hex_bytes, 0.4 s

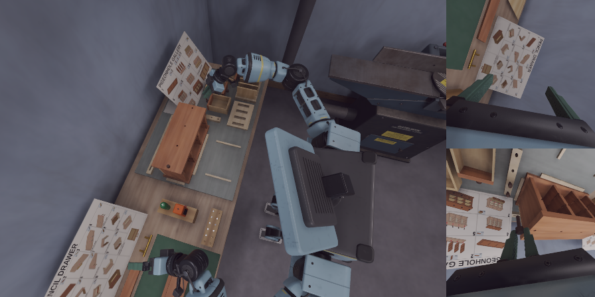R -120 917 680, -59 79 -15, 24 0 -97, 14. L -297 840 -89, -89 46 -3, -46 -89 -2, 110. Base. Camera 1182, -3 92 38, 100 3 0

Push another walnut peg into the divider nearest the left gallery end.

51FAA2835800800800FF2800800800800800800006800800800
